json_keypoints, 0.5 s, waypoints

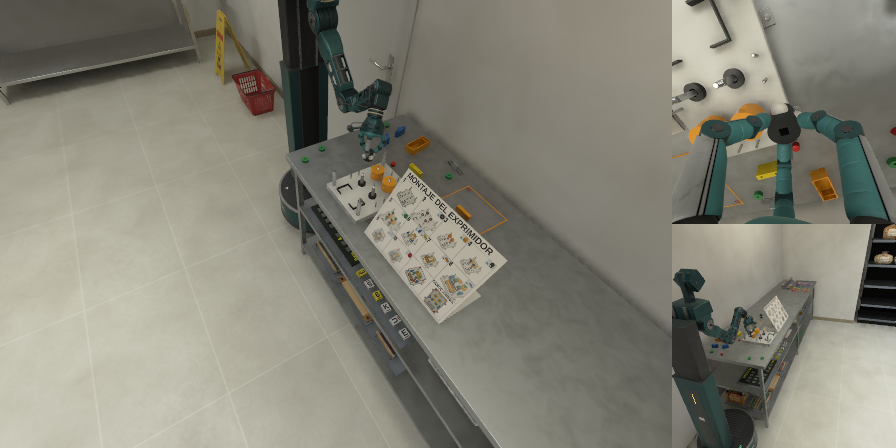R 570 -49 131, 0 0 -100, -67 74 0, 35, tips 0 -26 152, 23 13 152, -22 13 152. Base. Camera 1411 -731 1005, -52 33 -79, 50 86 3
{"arm": {"points": [570.8, -49.6, 251.4, 588.8, -69.8, 131.2, 551.9, -28.6, 131.5], "thumb": [0.0, -26.2, 152.0], "index": [22.8, 13.1, 152.5], "middle": [-22.1, 12.7, 152.4]}, "base": [0.0, 0.0, 0.000]}

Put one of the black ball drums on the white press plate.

{"arm": {"points": [634.7, -117.3, 265.9, 649.9, -130.8, 145.9, 620.5, -102.6, 145.9], "thumb": [0.0, -18.6, 149.3], "index": [11.5, 6.3, 147.6], "middle": [-11.6, 6.8, 147.7]}, "base": [-0.1, 0.0, 0.000]}
